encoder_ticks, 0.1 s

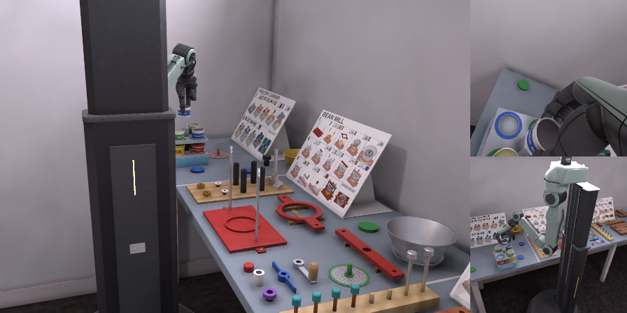R joints 54 -3 131 19 -95 -26, 386 -272 238, -1 0 -100, 94 -34 -1, 44, tips 20 22 149, 31 85 150, 8 86 150, -13 51 68. Torso joints 786. Base. Camera -1460 120 600, 91 -31 -29, -31 -95 2
2659,2010,3537,2269,964,1750,44,20,22,149,31,85,150,8,86,150,-13,51,68,786,0,0,2048

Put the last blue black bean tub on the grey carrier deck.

2667,2007,3542,2275,962,1746,29,20,36,147,30,79,149,8,78,147,-13,50,68,786,18,0,2059
